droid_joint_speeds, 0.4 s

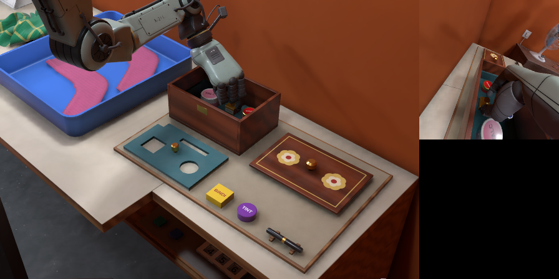R joints -27 10 75 -39 -93 119, 540 75 67, 19 -1 -98, 3 -100 2, 14, tips 19 33 149, 21 78 150, 8 53 81, -13 50 73. Torso joints 834. Camera -92 -892 891, 39 67 -64, 86 -51 0

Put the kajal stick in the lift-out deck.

[0.03, -0.07, 0.46, -0.03, -0.28, -0.27, 0.84, 0.000, -0.007, 0.000, -0.001, 0.012, -0.001, 0.000, 0.000, 0.003, 0.000, -0.007, 0.016, 0.000]
